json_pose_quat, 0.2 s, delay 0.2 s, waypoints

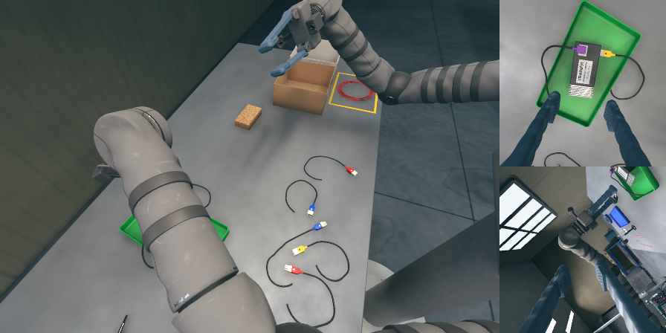R 600 -16 358, 6 99 -10, -51 -6 -86, 40. L 671 309 131, 7 -2 -100, 30 -95 4, 70. Camera 387 438 613, 34 -53 -78, -86 -50 -3
{"right": {"position": [0.600, -0.016, 0.358], "rotation": [0.652, -0.710, 0.218, 0.155], "gripper": 0.040}, "left": {"position": [0.671, 0.309, 0.131], "rotation": [0.015, 0.988, 0.153, 0.034], "gripper": 0.070}}

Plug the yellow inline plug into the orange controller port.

{"right": {"rotation": [0.654, -0.709, 0.212, 0.158]}, "left": {"position": [0.670, 0.309, 0.148], "rotation": [0.014, 0.987, 0.154, 0.029]}}
